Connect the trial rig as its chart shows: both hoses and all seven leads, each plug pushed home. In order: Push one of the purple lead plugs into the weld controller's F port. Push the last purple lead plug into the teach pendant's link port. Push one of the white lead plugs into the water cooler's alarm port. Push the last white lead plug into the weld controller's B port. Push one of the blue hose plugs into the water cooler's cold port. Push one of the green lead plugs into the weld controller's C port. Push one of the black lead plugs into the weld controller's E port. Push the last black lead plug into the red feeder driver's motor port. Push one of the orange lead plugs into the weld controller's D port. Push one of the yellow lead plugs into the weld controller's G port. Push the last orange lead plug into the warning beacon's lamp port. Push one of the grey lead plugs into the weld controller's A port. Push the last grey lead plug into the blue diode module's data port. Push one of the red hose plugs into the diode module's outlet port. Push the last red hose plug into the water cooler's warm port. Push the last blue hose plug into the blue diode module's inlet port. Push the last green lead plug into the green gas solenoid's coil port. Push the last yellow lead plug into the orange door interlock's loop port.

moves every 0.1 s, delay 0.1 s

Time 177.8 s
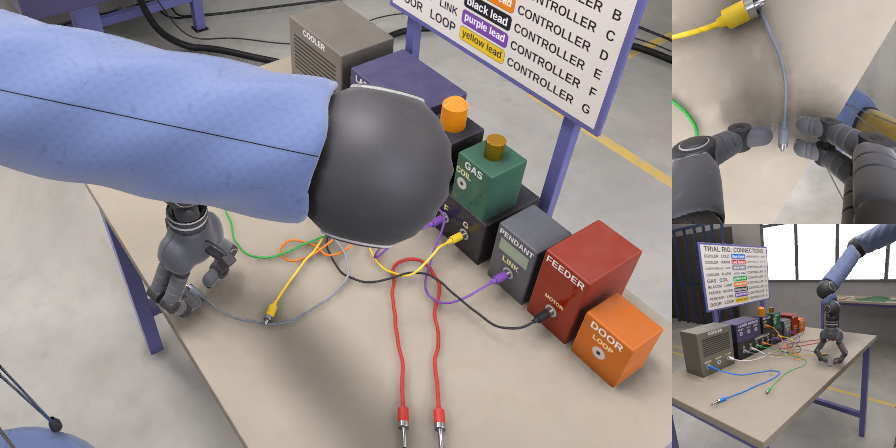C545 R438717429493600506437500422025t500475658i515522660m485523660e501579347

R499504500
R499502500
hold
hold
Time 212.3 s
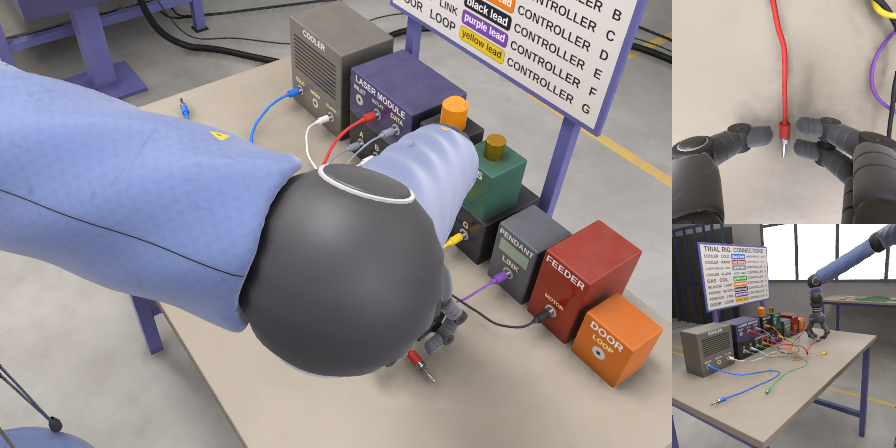C545 R525714399504600493586500552025t500476658i515523660m485523660e494571316

R499504501
R499503500
R498503500
R498503501
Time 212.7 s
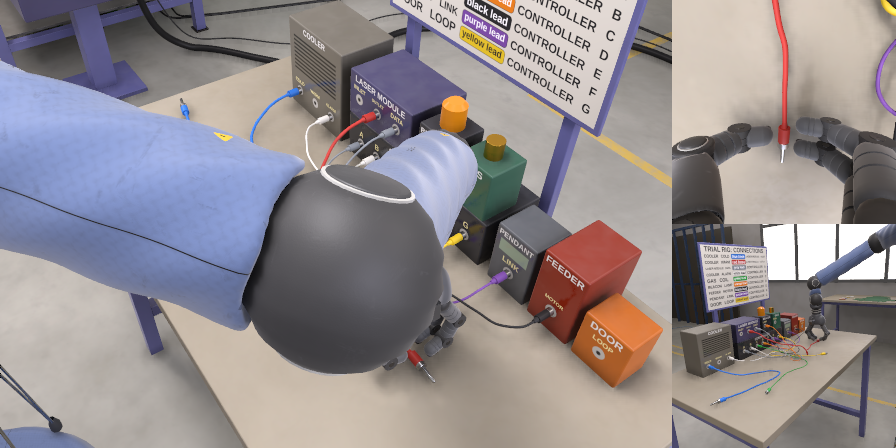C545 R525717399504600492585500553025t500476658i515523660m485523660e494573317

R499503501
R499502500
hold
hold
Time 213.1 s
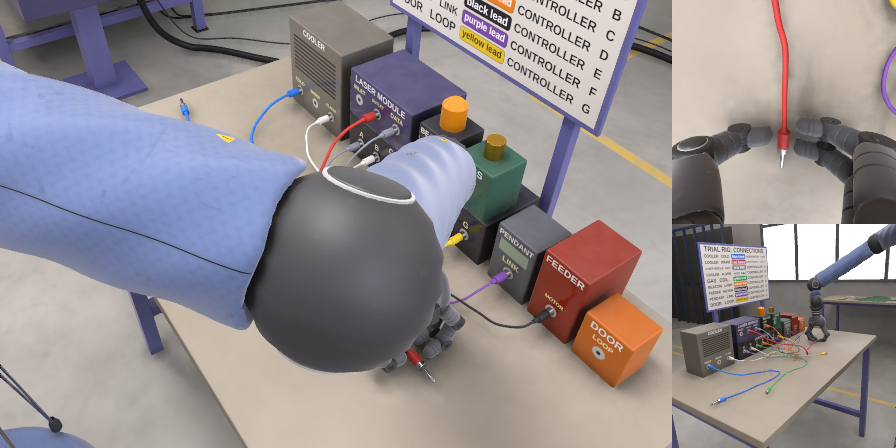C545 R525719399504600493585500553025t500476658i515523660m485523660e495573318

hold
Rt500507500i500495500m500495500
R499499500
Ri500495500m500495500
Rt500503500i500495500m500495500
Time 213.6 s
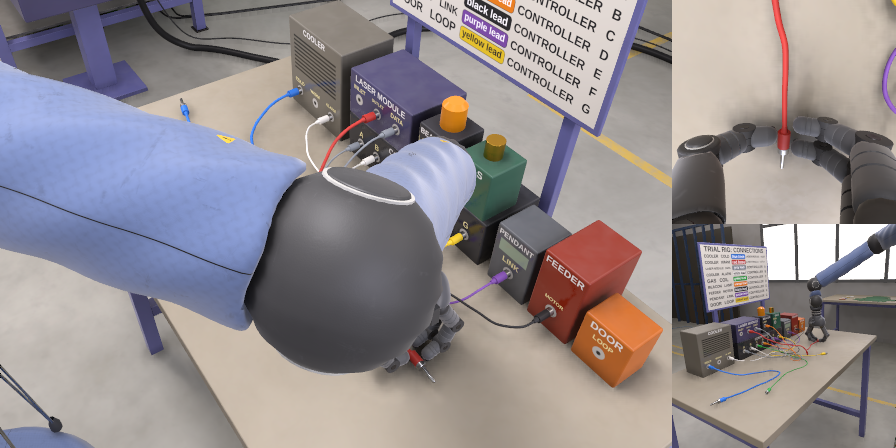C545 R525719399505600493585500553014t500482658i515518660m485518660e495573318

Ri500495500m500495500
Rt500502500i500495500m500495500
Rt500498500i500495500m500501500
Ri500495500
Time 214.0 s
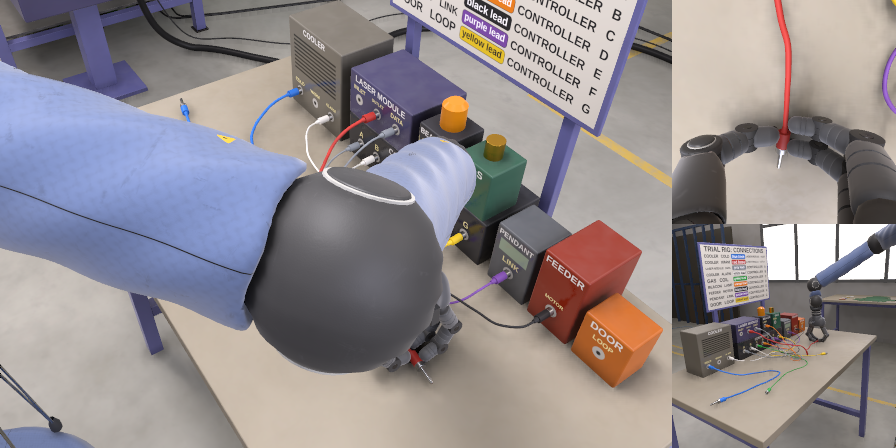C545 R525719399505600493585500553009t500483659i515513660m485515660e495573318

Ri500495500
Ri500495500
Ri500495500
Ri500495500
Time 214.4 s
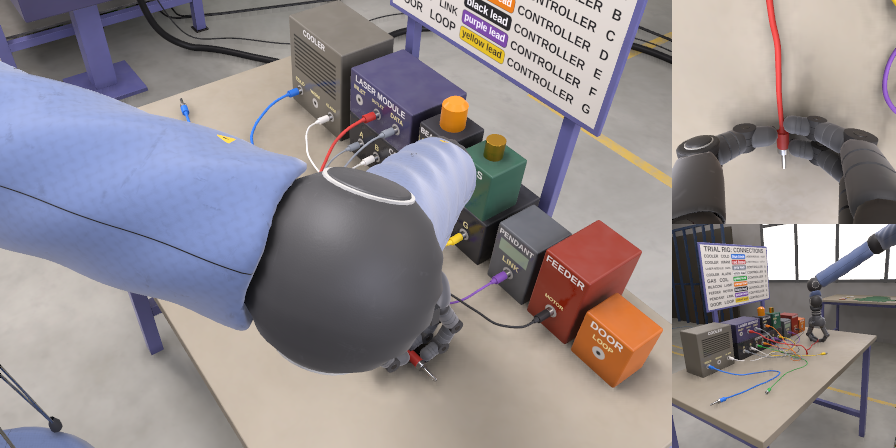C545 R525719399505600493585500553009t500481658i515507661m485517660e495573318

R498498500t500504499i500498498m500498499
Rt500505499i500498498m500497499
hold
Rt500504498i500497498m500497499
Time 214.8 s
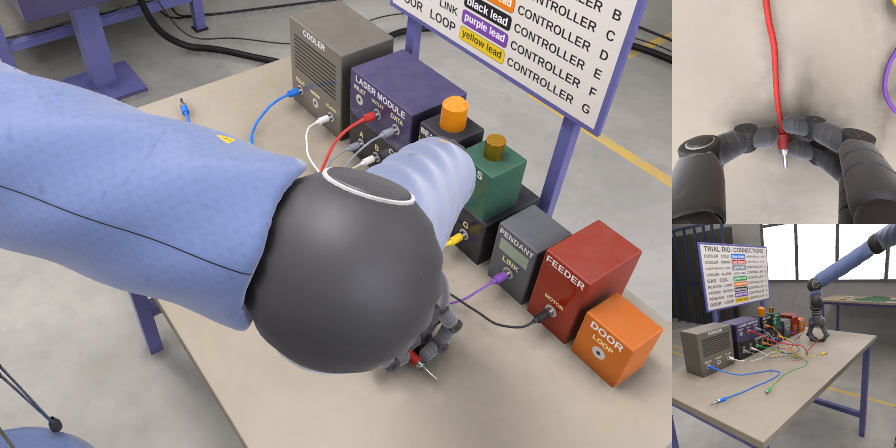C545 R525719399505600493585500553007t500482659i515507661m485516660e494573318

Rt500504498i500496498m500496499
Rt500505498
Rt500504499i500497498m500497499
Ri500496498
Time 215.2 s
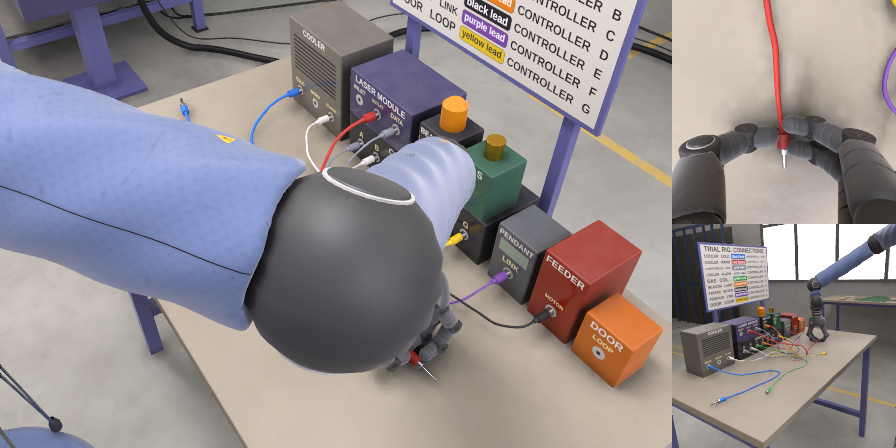C545 R525719399505600493585500553006t500483658i515507661m485516660e494573318

Rt500505498m500496498
Rt500504498m500497498
R499498500
R499493500
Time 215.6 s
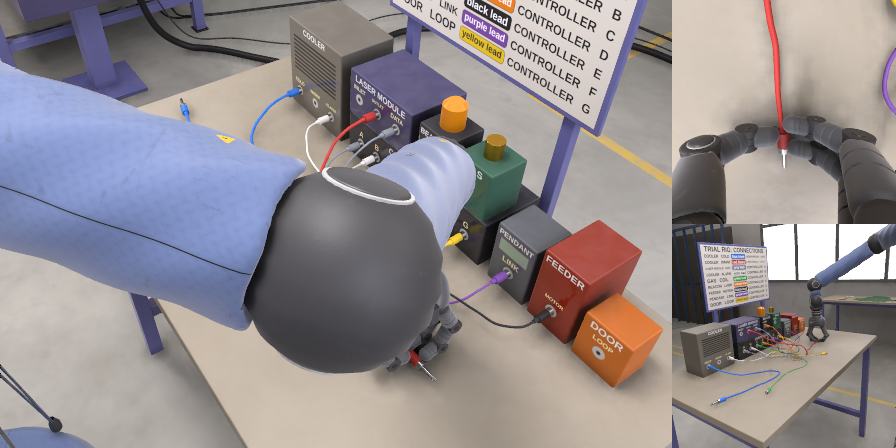C545 R525719399505600493585500553006t500483659i515508661m485516660e494573318

R499487500
R498478502500498500500t500505498i500494497m500496498
R496470505500496500500t500506497m500495498
R495463509499495500500
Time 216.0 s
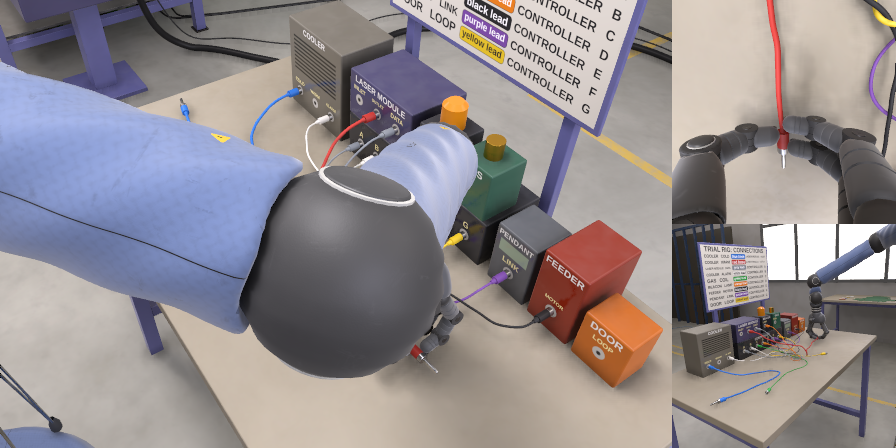C545 R525712400505600493584500555006t500483659i515508661m485515660e494571316

R493458514499493500500t500507497i500493496m500494498e502487501
R490452523500490500500e504485507
R487449529499488500500t500508496i500492495m500494497e506486513
R484454536499487500500i500491495m500493496
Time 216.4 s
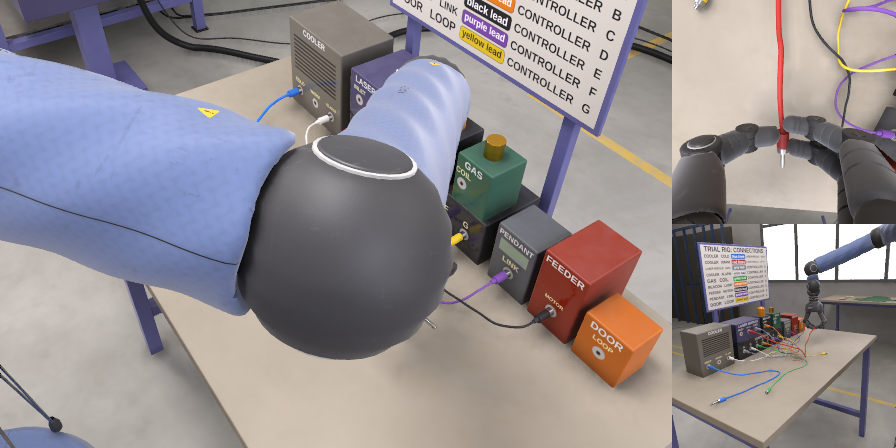C545 R521690409507600494575499567005t500483659i515508661m485515660e495564316

R481462543499486500500
R477474550499485501500t500509495
R475485553499484501500e512499546
R474493555499483500500t500510494i500490494m500492496e511500549
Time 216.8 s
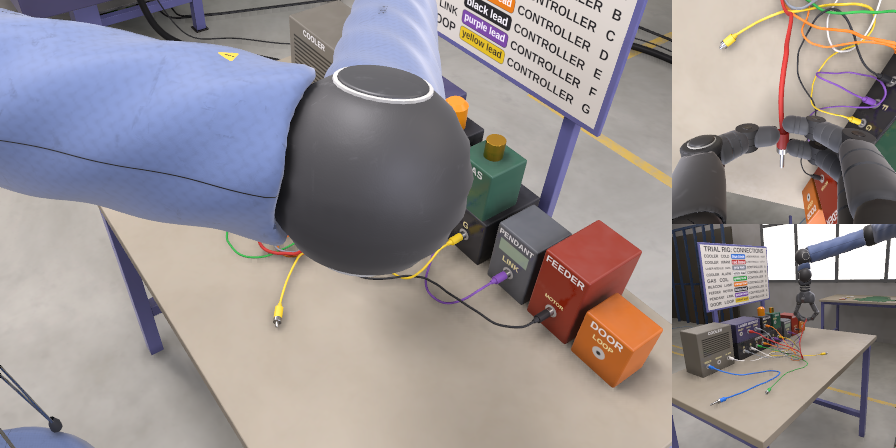C545 R511678430508600495557500582005t500483659i515508661m485514660e500562332

R474496556500484500500e509502550
R474498554500484500500t500511494i500489494m500491496e507502550
R474498553500483500500e505497552
R473498553500483500500t500512493i500489493m500490495
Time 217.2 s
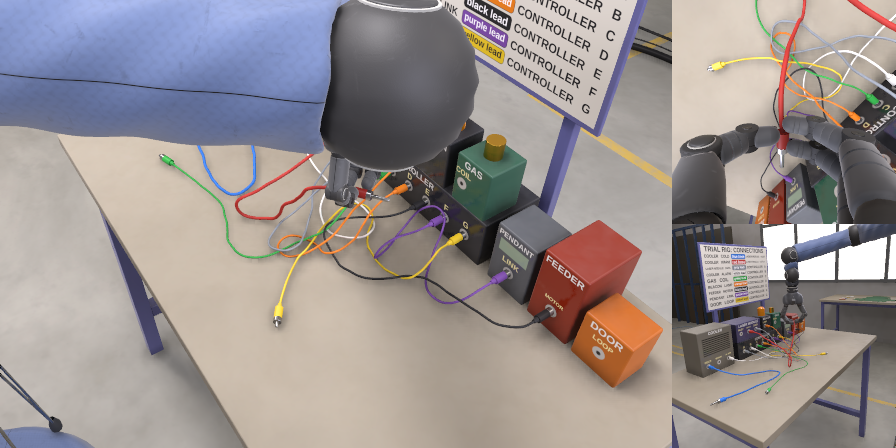C545 R500678455509600496534501594005t500483659i515507661m485514660e503561356

R473498556501482500500
R474499554501482500500t500514492i500488492
R474498555501482500500
R473498555500482500500
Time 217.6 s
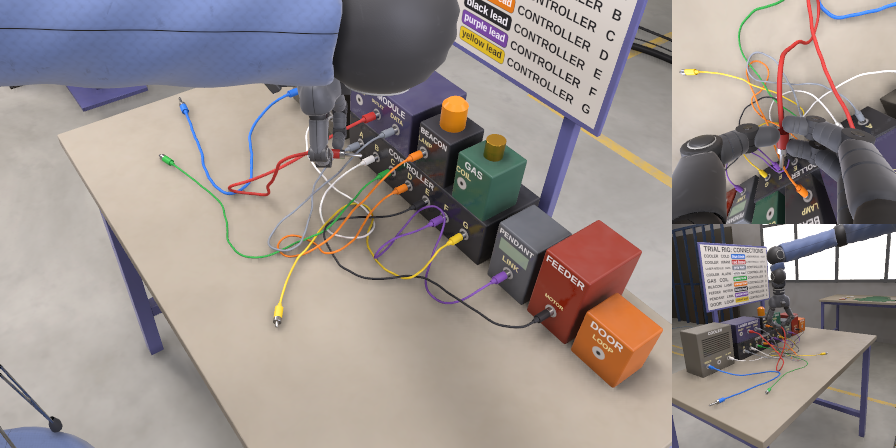C545 R489678480509600499507500600005t500484659i515507661m485514660e502562379

R473498554500483500500
R473498555501483500500
R474498555501483499500
R474499555501484499500
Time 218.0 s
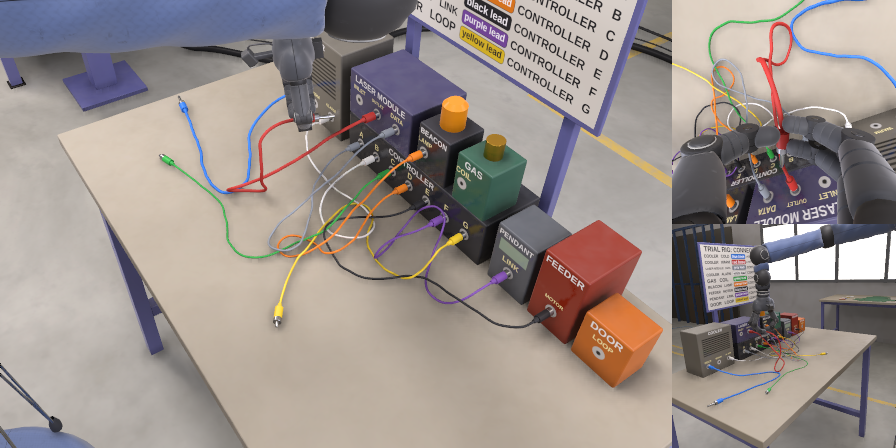C545 R478678504509600501480500598005t500484659i515507661m485514660e497564403

R474502555501484500500
R477512552500485500500e476457564
R480523549501486499500e474464562
R485532546501486499500e474498551
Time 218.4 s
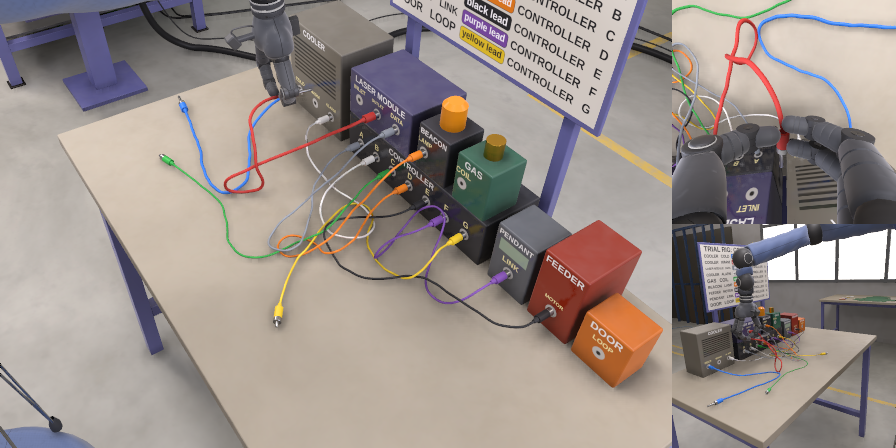C545 R468684528508600503458500591004t500484659i515507661m485514660e487556429

R488541536501488500500e479527535
R494542525501490500500i500488493m500489494e483530524
R499536520501492500500e484525521
R503528516502495499500e487521517
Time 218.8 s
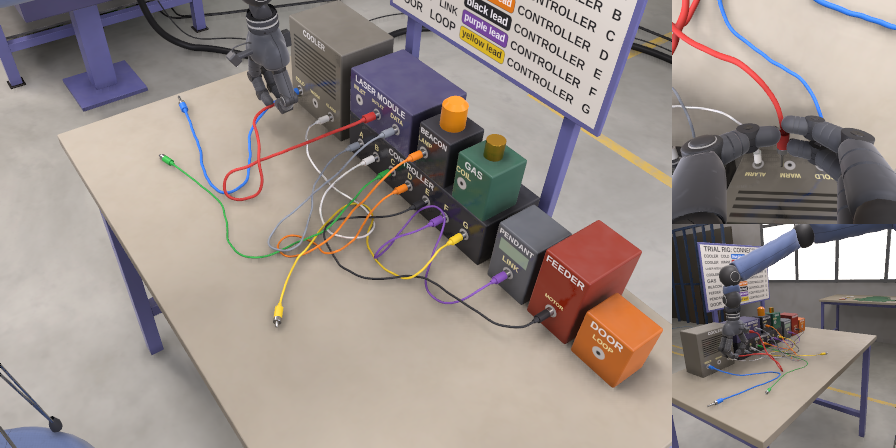C545 R465702541507600504444501583004t500484659i515506661m485515661e478566443

R505520512502497499500e491516510
R505511507
R504505503
R502502500
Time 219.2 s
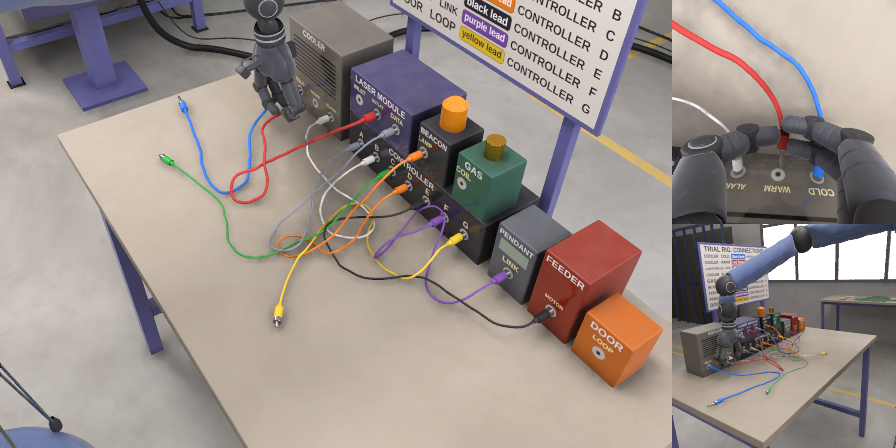C545 R467709546507600505441500581004t500484659i515506661m485515661e475571446

hold
R499499500
hold
hold
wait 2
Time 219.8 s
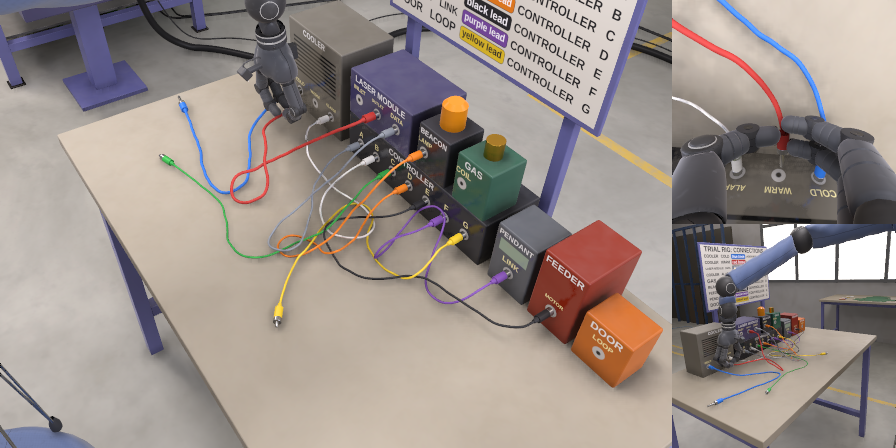C545 R467709546507600506441500581004t500484659i515506661m485515661e475571446

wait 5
R500499501
R502499502500501500500
R503499502
R503499502500501500500
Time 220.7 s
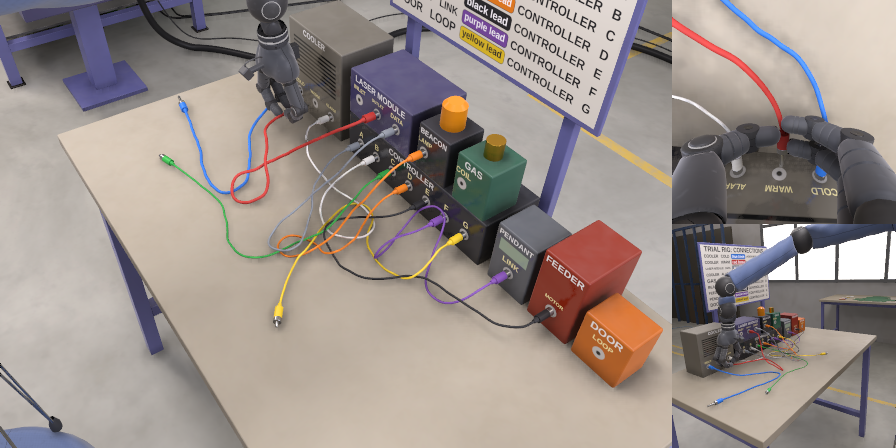C545 R468709546507600506442500582004t500484659i515506661m485515661e475571446

R502500502500502500500
R502499502
R503499502
R503498502
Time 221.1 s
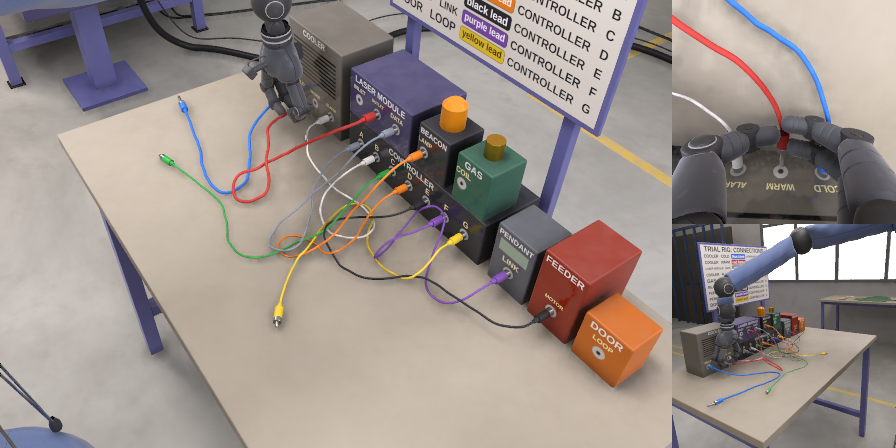C545 R470710547507600505444500583004t500484659i515506661m485515661e474572447

R503498502
R503498503
R503499503
R503499503
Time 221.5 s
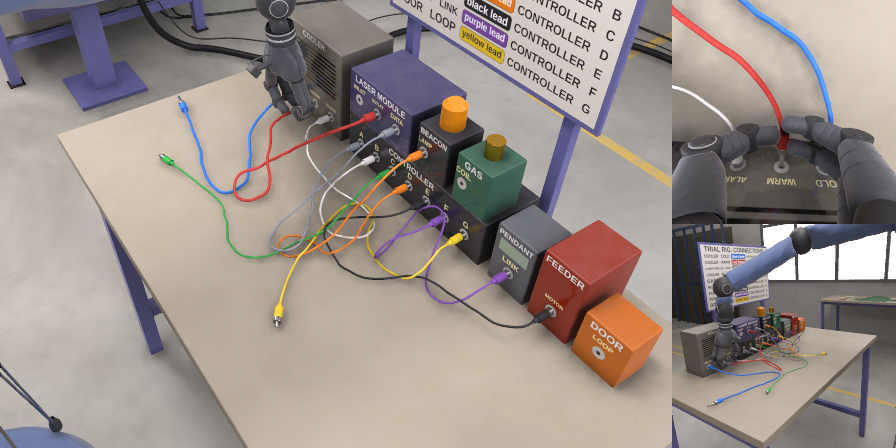C545 R472709549507600505444500583004t500484659i515506661m485515660e474572447

R503499503
R503499503
R503499503
R503499503
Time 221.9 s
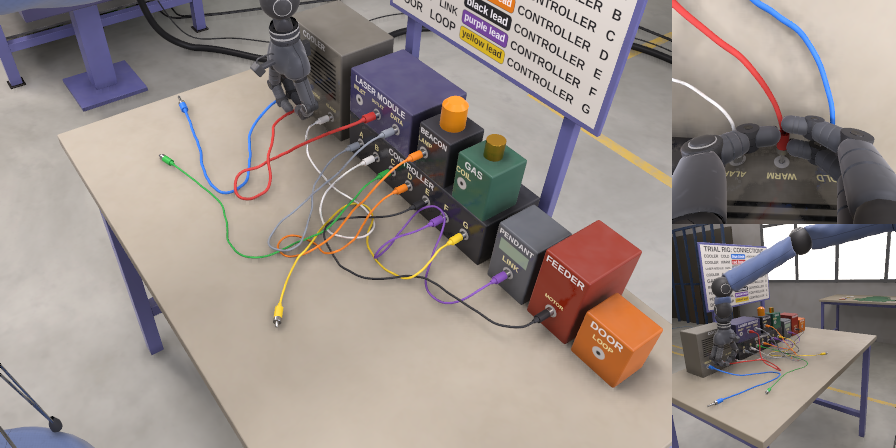C545 R474709550507600505444500583004t500484659i515506661m485514660e473572448

R503499503
R503499503
R504499503
R505498503
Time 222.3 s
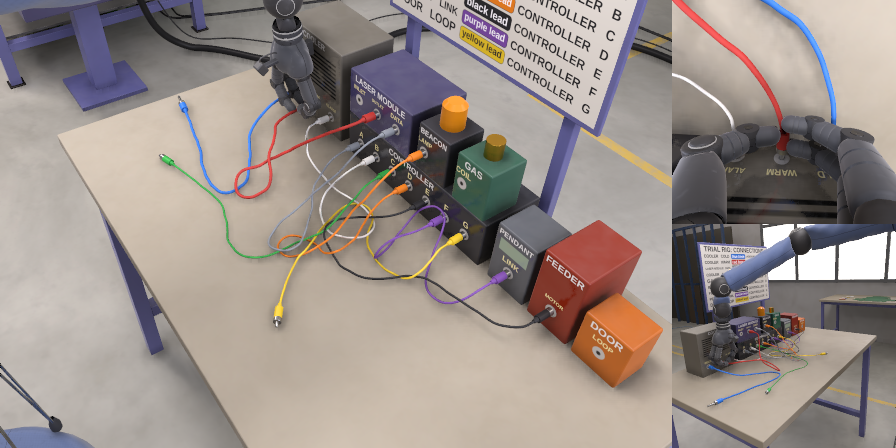C545 R475710551507600505444500583004t500484659i515506661m485514660e472573449

R506498504
R507498505
R506498504
R506498504
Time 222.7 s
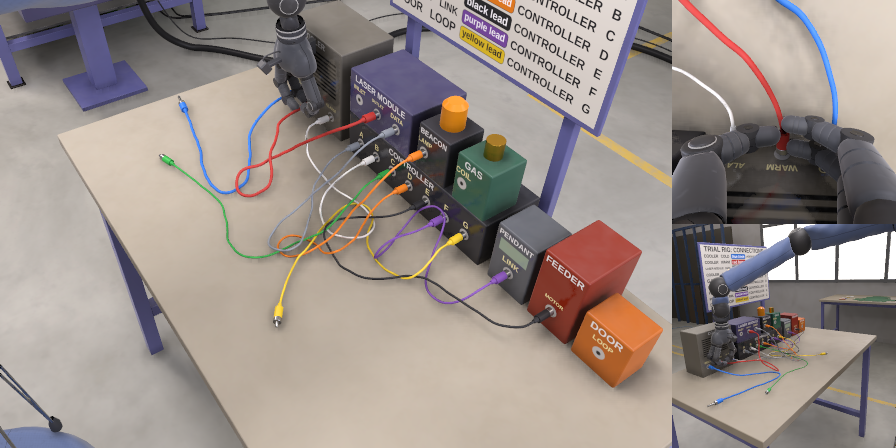C545 R477710552507600505444500583004t500484659i515506661m485514660e472573450

R506498504
R506498504
hold
R506498504
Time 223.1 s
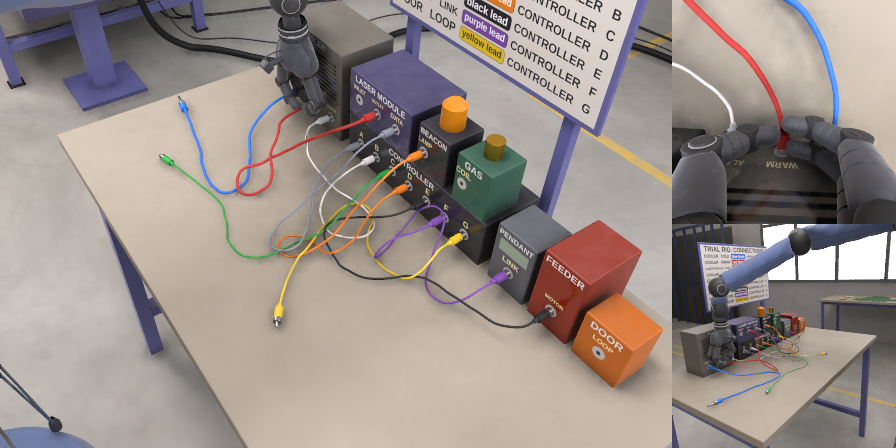C545 R477710552507600505443500583004t500484659i515506661m485514660e471574451

hold
hold
R502498502t500512493i500490494m500490495
R499498500t500505496i500499496m500497497
R499497500t500496500i500509499m500505499
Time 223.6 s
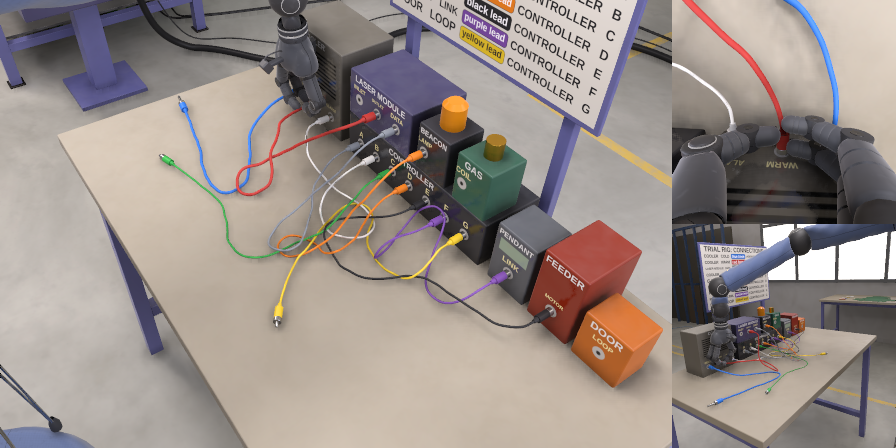C545 R477710552507600505444500583004t500484659i515507661m485514660e471573450

R499495500t500492500i500515500m500508500e497497506
R498492499t500491500i500514499m500509501e498495505
R495489498499499500500t500495500i500509500m500505501e498497503
R492483495499497500500i500503500e502493498
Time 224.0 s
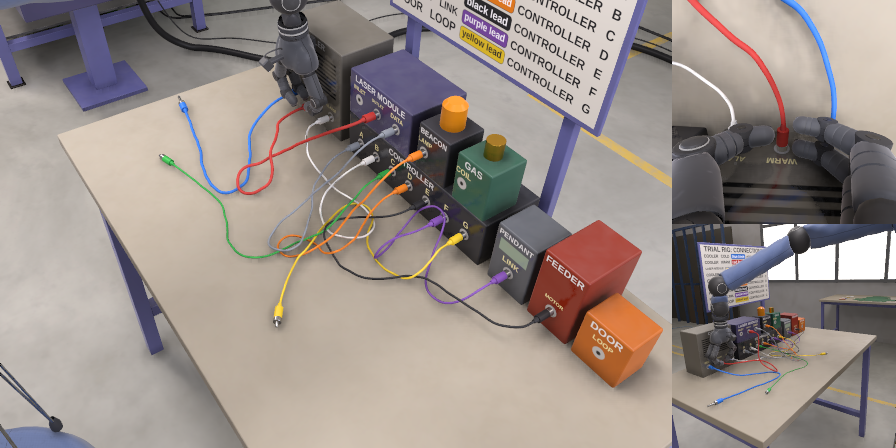C545 R477707552507600505443500582024t500476658i515522660m485523660e472571450

R488478494500494500500
R476481497500489500500
R462487502500483500500
R451494507499476500500
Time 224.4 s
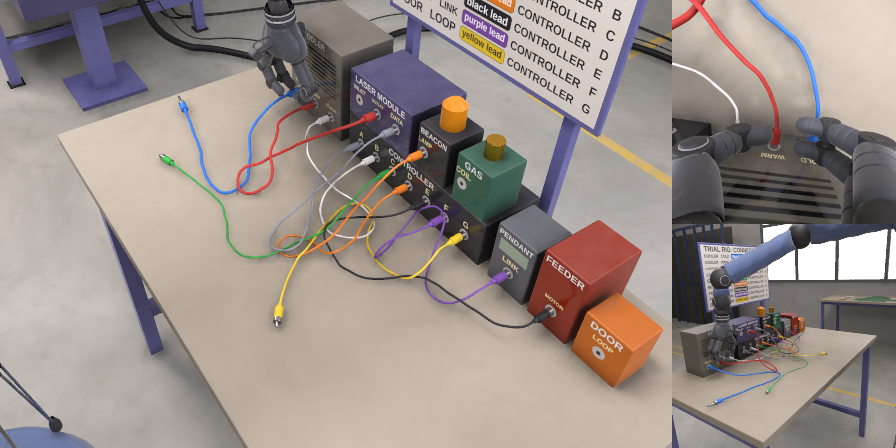C545 R467700551506600507430500571025t500475659i515523660m485523660e474564449

R445497511499471500500e484491521
R443498513499468500500
R443498513500466500500
R444499512500465500500
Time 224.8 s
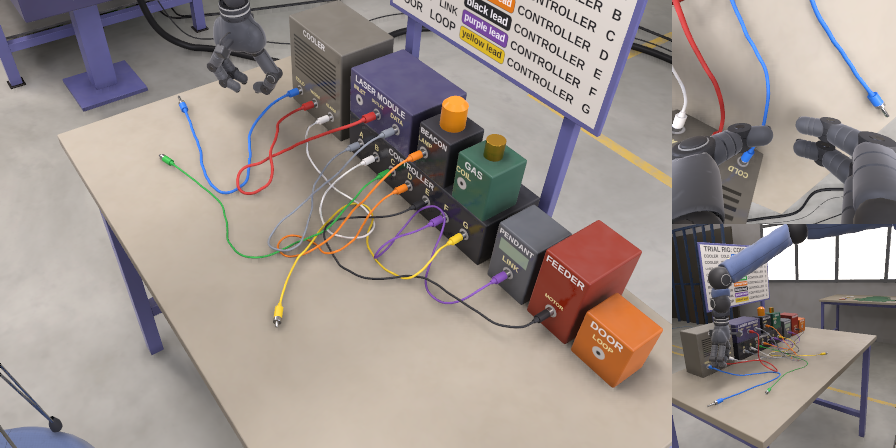C545 R442700557503600508405501530025t500475659i515523660m485523660e467560458

R444498512500466500500e476491526
R445501512500468500500
R447504511500471500500
R456510510500477501500
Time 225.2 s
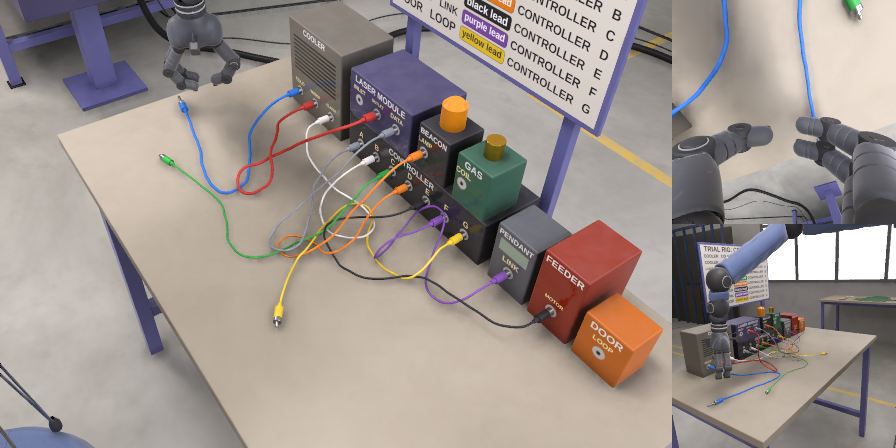C545 R421700561500600509401501486025t500475659i515523660m485523660e459556466

R468517508500483501500
R482521504500488500500
R493521500500493500500e489513508
R497515500e493511505
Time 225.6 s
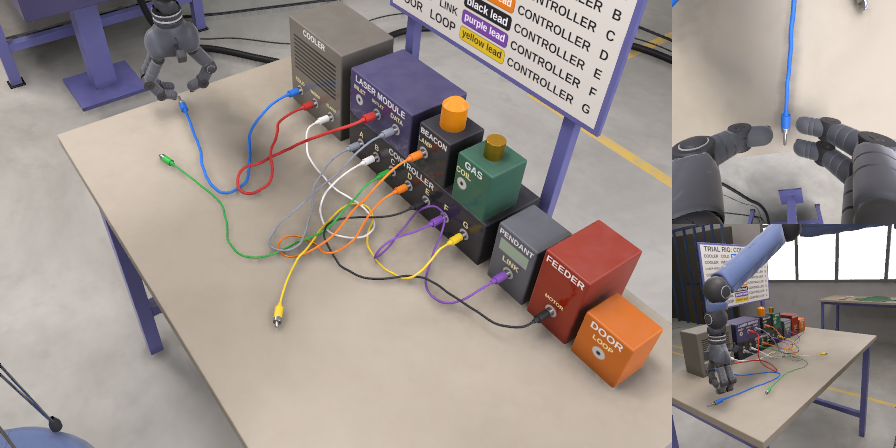C545 R409710564497600508408500461025t500475659i515523660m485523660e449561474

R499507500
R499502499
hold
R499499500
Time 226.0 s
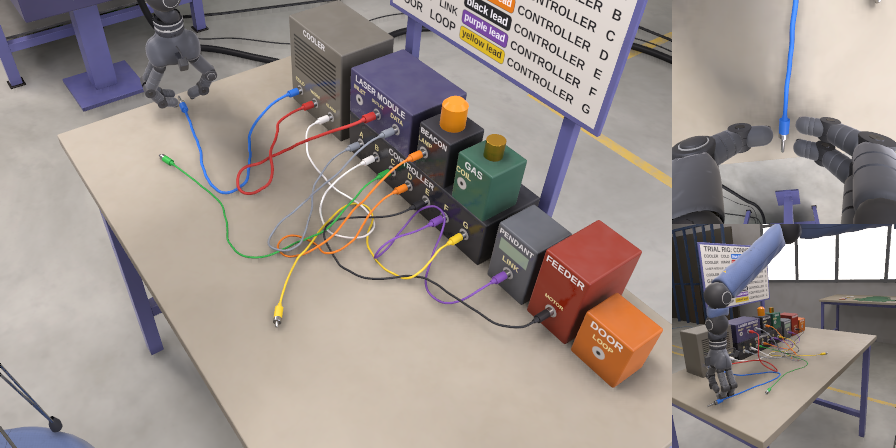C545 R409712564497600508408500461025t500475659i515523660m485523660e448563474

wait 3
R499500500
R499502499
R498504499500499500500
R499504499
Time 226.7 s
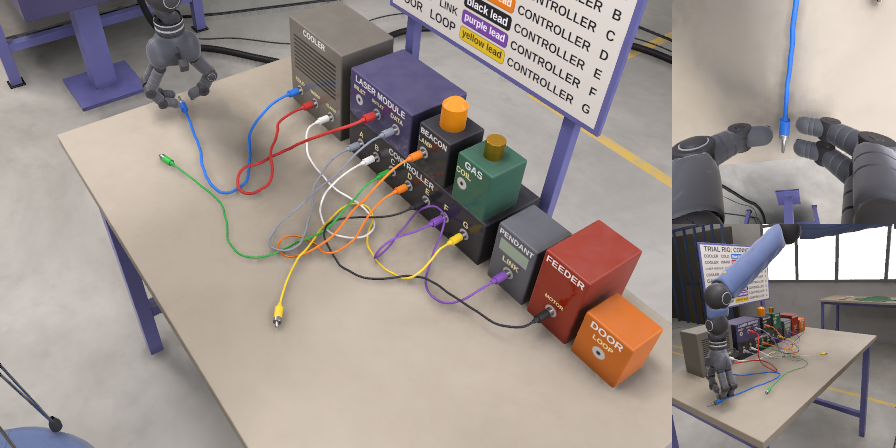C545 R409713564497600508408500461025t500475659i515523660m485523660e448564474

R499504500
R499504500
R498504499
R499504499
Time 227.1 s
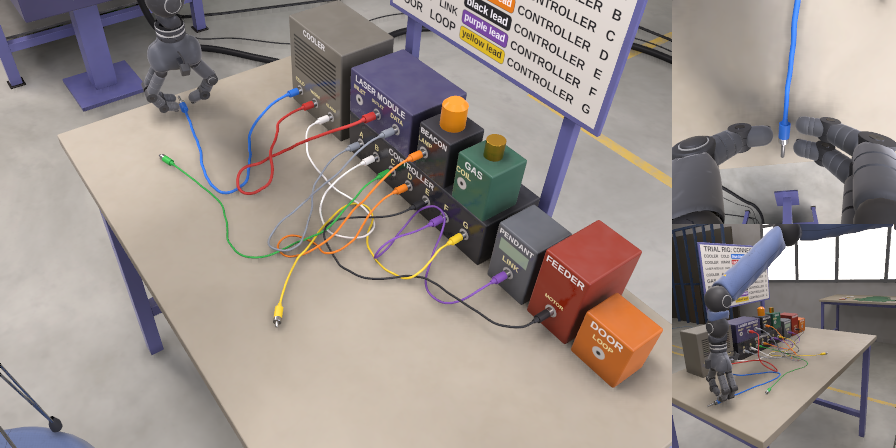C545 R409715564496600508408500460025t500475659i515523660m485523660e448565474

R499504499
R499504500
R499504500
R499504499
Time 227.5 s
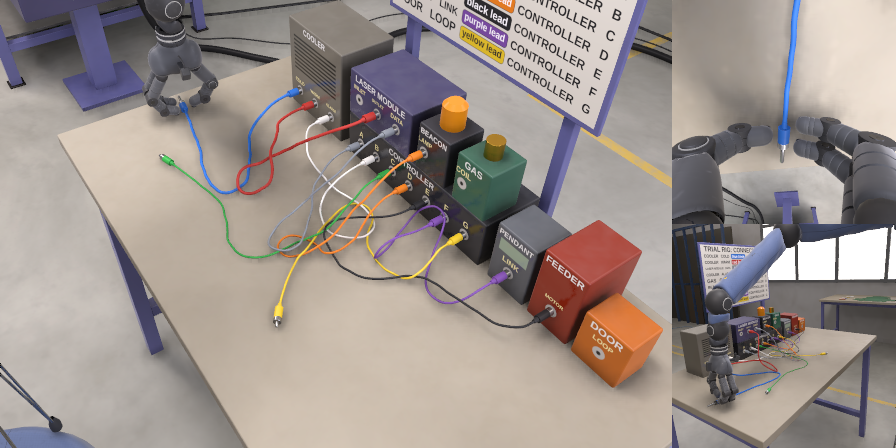C545 R409718564496600508408500460025t500475659i515523660m485523660e447567475

R499503499
hold
hold
hold
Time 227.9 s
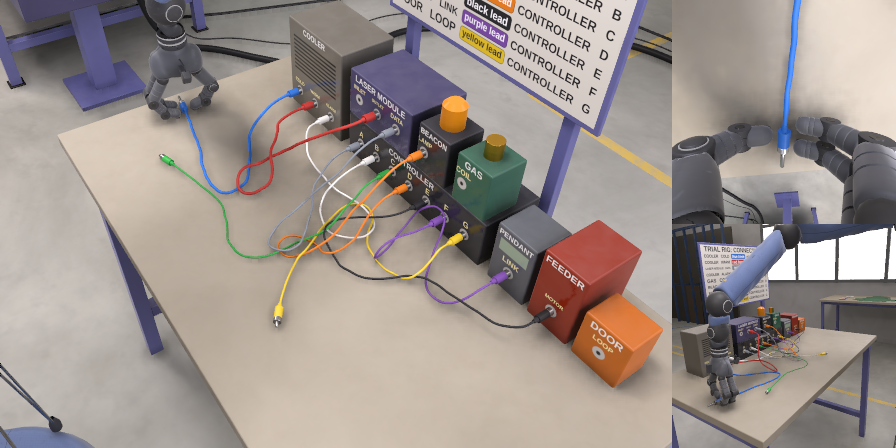C545 R409719563496600508408500460025t500475659i515523660m485523660e447568475

Rt500506500i500495500m500495500
hold
Rt500505500i500495500m500495500
Rt500503500i500495500m500495500
Rt500503500i500495500m500495500
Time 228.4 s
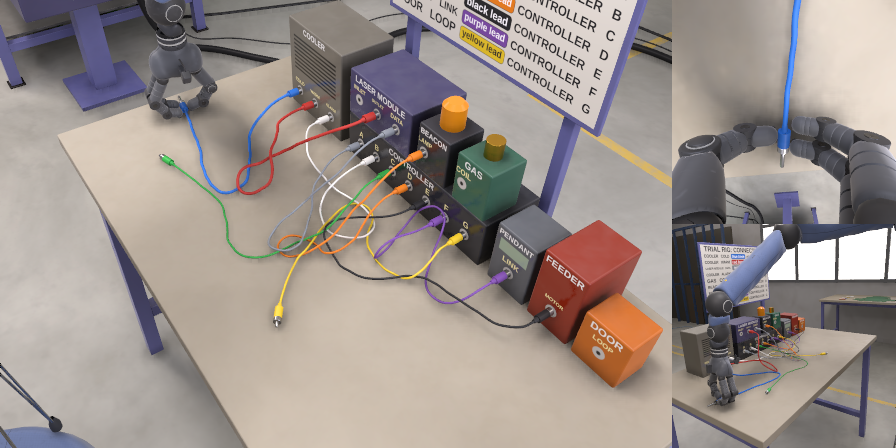C545 R409719563496600508408500460013t500482659i515517660m485517660e447568475

Rt500503500i500495500m500495500
Rt500499500i500495500m500500499
Ri500495500
Ri500494500m500501500
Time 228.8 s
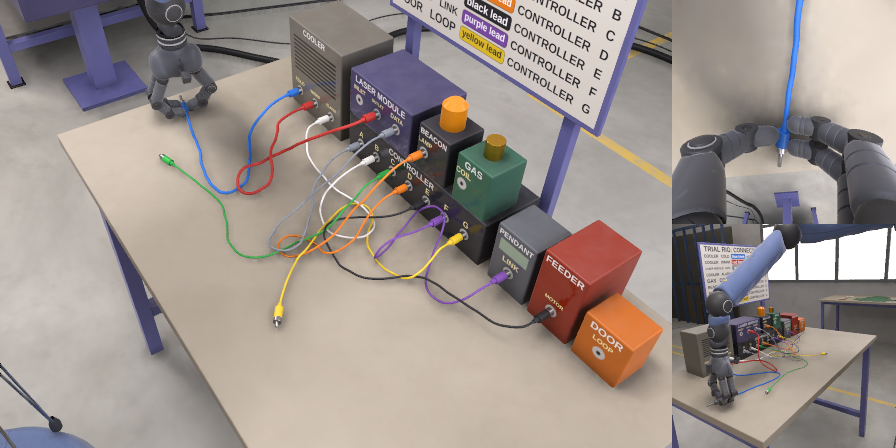C545 R409719563496600508408500460009t500482659i515511661m485515660e447568475

Ri500494499
Ri500494499
Rt500502499i500499499
Rt500505498i500498498m500497499
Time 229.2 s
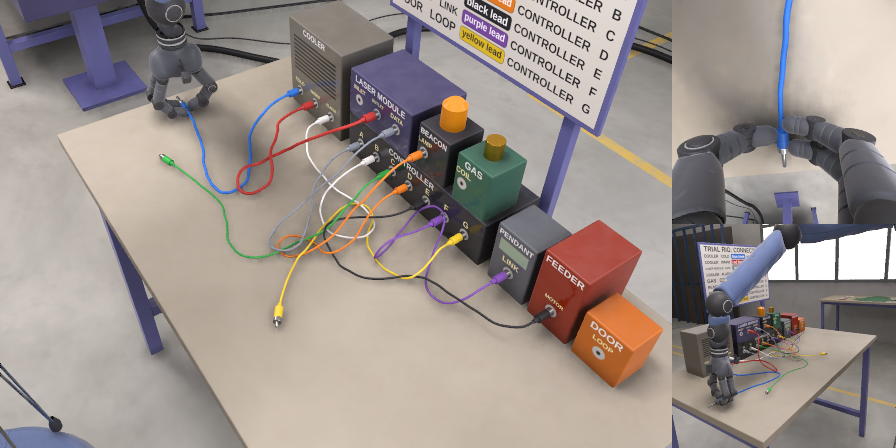C545 R409719563496600508408500460008t500481659i515507661m485516660e447568475

hold
Ri500497498
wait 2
Rt500504498
hold
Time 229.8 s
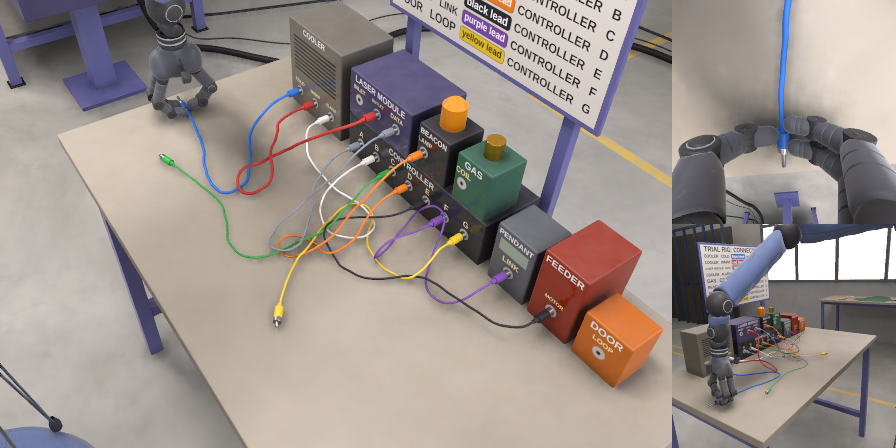C545 R409719563496600508408500460007t500482659i515508661m485515660e447568475

hold
R499493500
R499486499
R501478498500502500500
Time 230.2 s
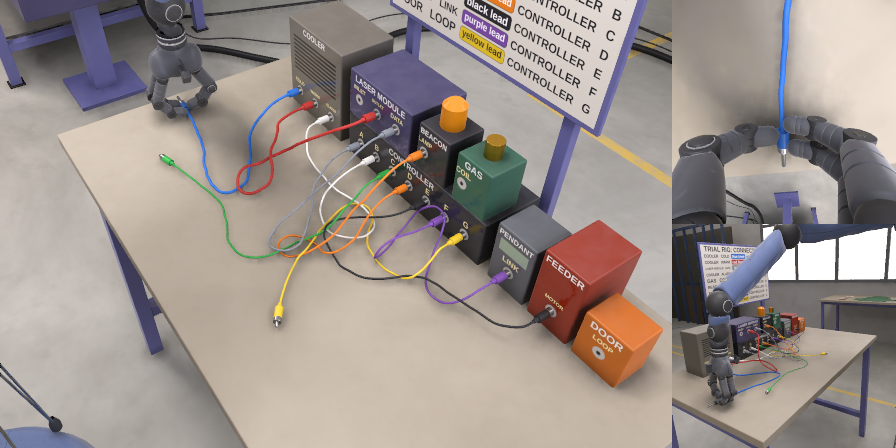C545 R409717563496600508408500460007t500483658i515508661m485515660e448566474

R503470497500505500500
R508461495500508500500e512477493
R513457490499512500500
R520450486500516500500
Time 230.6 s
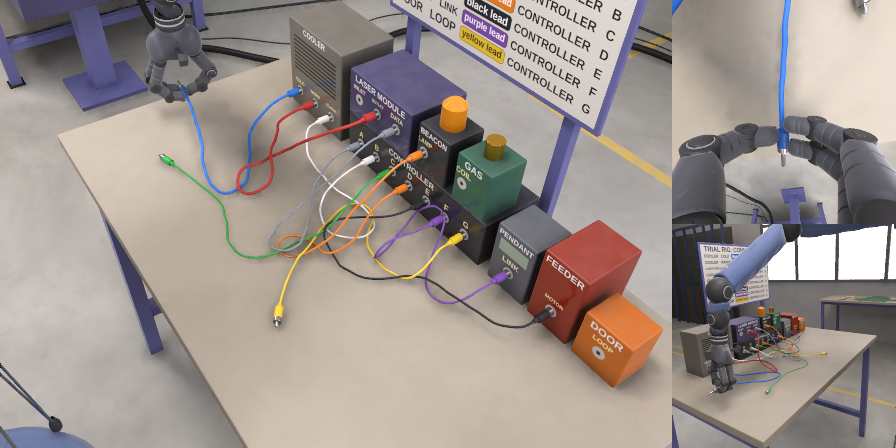C545 R412703561498600509405500470007t500483658i515508661m485515660e455555469

R527449481499520500500e526472475
R535455474499522500500e529474469
R540465469499524500500e532484464
R546478464499525501500e533491460
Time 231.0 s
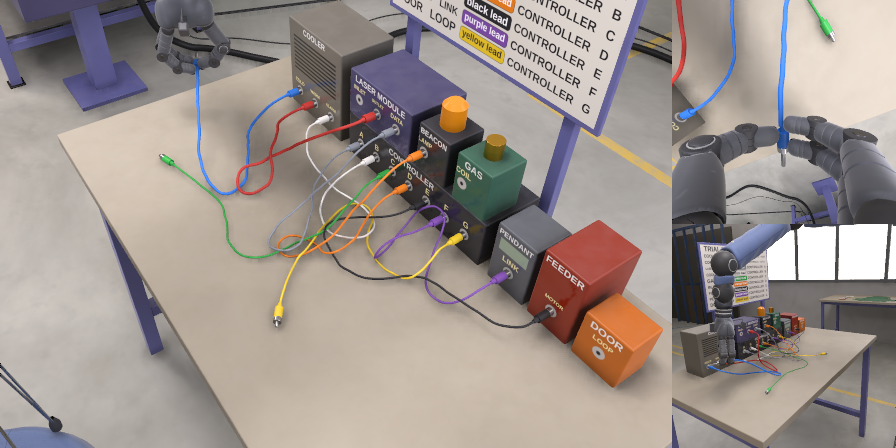C545 R426683552501600510400501501007t500483658i515508661m485515660e469544454

R548490462499526501500e531499460
R548496461499526500500e530504458
R550497460499525500500e527505459
R549500460499524500500e525504458
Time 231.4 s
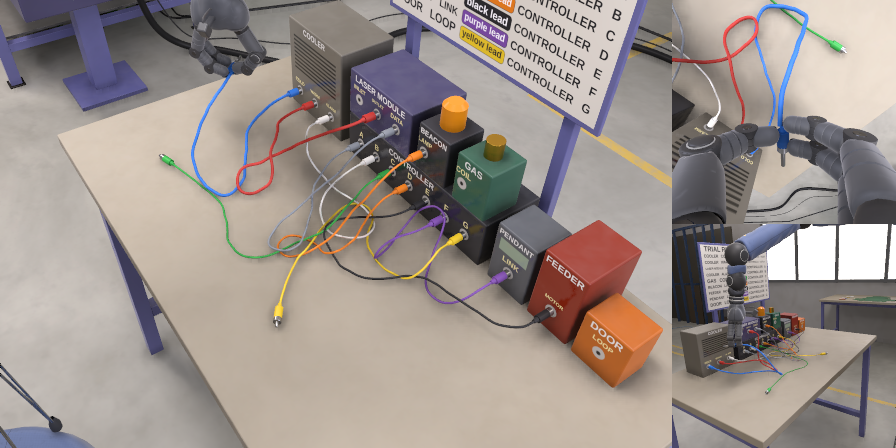C545 R449678535503600508408500540006t500483658i515508661m485515660e483544434

R549499460499524500500e522503459
R548499461499522499500
R547500464500520499500
R542502472500516500500
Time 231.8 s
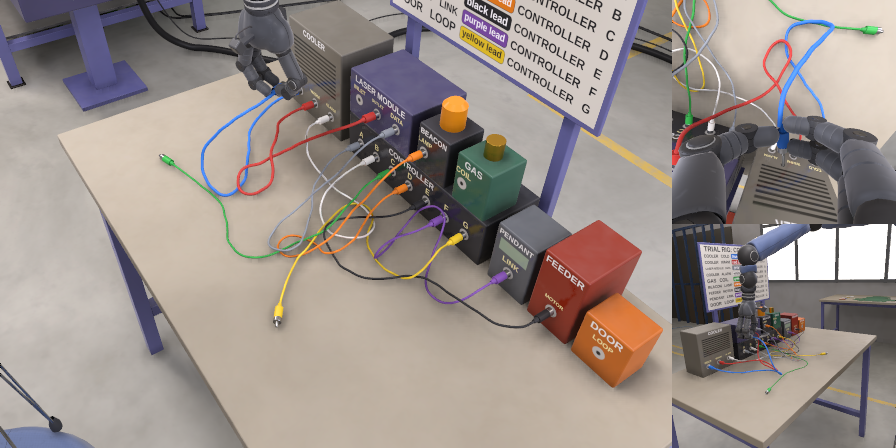C545 R469679519506600506425500566006t500483658i515508661m485515660e491544420

R537505480499512500500e508506480
R529508492499508499500e503506493
R521509501500505499500e500507501
R512508504e499508504
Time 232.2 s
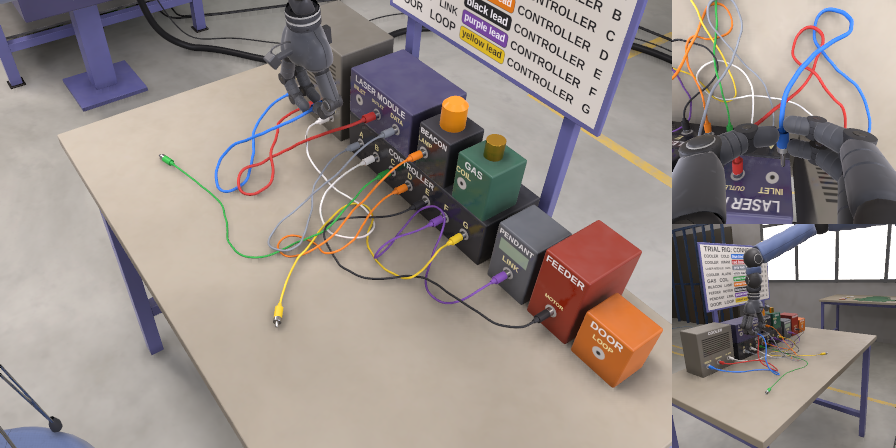C545 R487682510507600505441500580006t500483658i515508661m485515660e495547410

R506504504
hold
R499498500
hold
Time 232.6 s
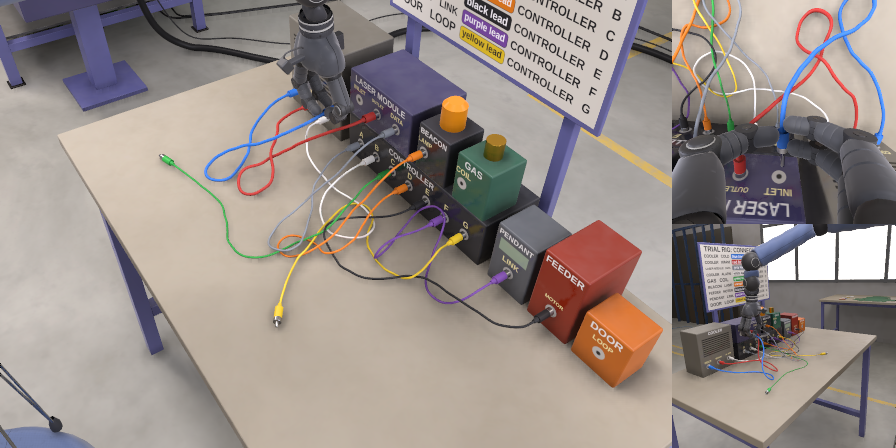C545 R490684512507600505441500581006t500483658i515508661m485515660e495548411

hold
hold
hold
R498499501
hold
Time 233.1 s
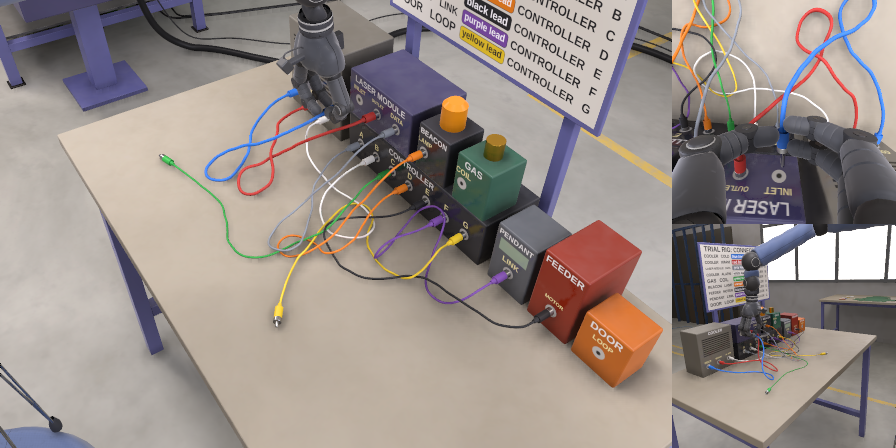C545 R490684512507600505441500581006t500483658i515508661m485515660e495548411

hold
hold
R500498500t500504498i500495498m500497498
R502499501500501500500t500505498
R503499502m500496498
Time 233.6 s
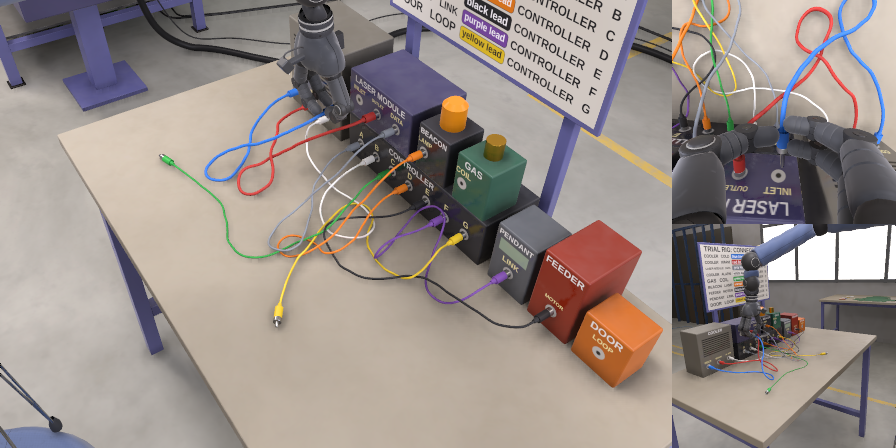C545 R491684512507600505442500581006t500483659i515509661m485514660e495549411

R503499502500501500500t500506497i500494496
R504499502500502500500i500493496m500495498
R504499501t500507497
R503499501m500495498
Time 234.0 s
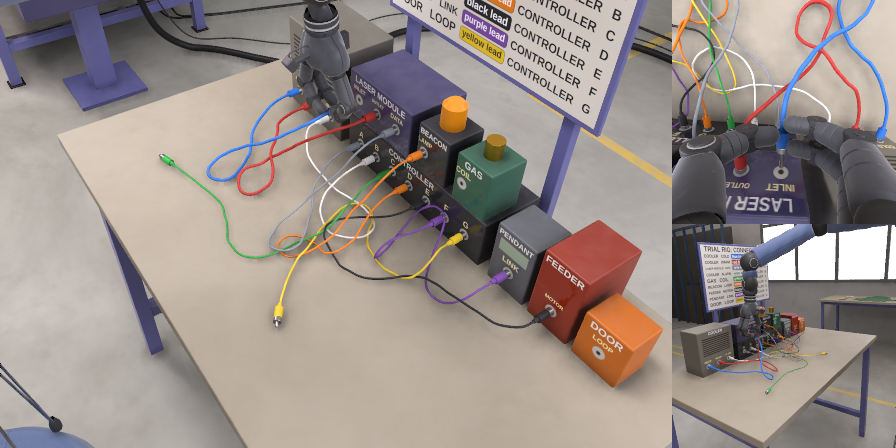C545 R493685513507600505443500583006t500483659i515508661m485514660e495549412

R503499502t500508496i500492495m500494497
R503499503
R503499503t500509495i500491495m500493497
R502498502
